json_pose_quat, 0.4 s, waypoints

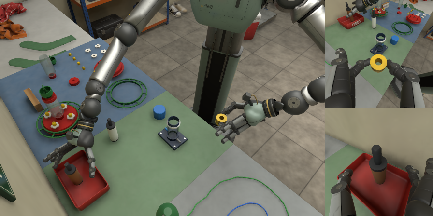R 892 -259 84, 86 19 -48, 22 -98 1, 126, tips 0 -74 145, 23 102 129, 0 72 146, -23 103 129. L 522 167 206, 19 -80 -58, -97 -24 1, 30, tips 0 24 144, 23 -84 143, 0 -24 147, -23 -84 143. Base. Camera 1077 196 862, -58 -29 -76, -45 89 0
{"right": {"position": [0.892, -0.259, 0.084], "rotation": [0.053, -0.855, -0.097, -0.506], "gripper": 0.126, "thumb": [0.000, -0.074, 0.145], "index": [0.023, 0.102, 0.129], "middle": [0.000, 0.072, 0.146], "ring": [-0.023, 0.103, 0.129]}, "left": {"position": [0.522, 0.167, 0.206], "rotation": [0.287, 0.699, -0.547, 0.360], "gripper": 0.030, "thumb": [0.000, 0.024, 0.144], "index": [0.023, -0.084, 0.143], "middle": [0.000, -0.024, 0.147], "ring": [-0.023, -0.084, 0.143]}, "base": [0.000, 0.000, 0.000]}

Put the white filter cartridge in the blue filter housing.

{"right": {"position": [0.866, -0.265, 0.123], "rotation": [0.055, -0.855, -0.098, -0.506], "gripper": 0.100, "thumb": [0.000, -0.059, 0.145], "middle": [0.000, 0.056, 0.147], "ring": [-0.023, 0.102, 0.129]}, "left": {"gripper": 0.015, "thumb": [0.000, -0.014, 0.124], "index": [0.023, -0.089, 0.140], "middle": [0.000, 0.034, 0.100], "ring": [-0.023, -0.089, 0.140]}}
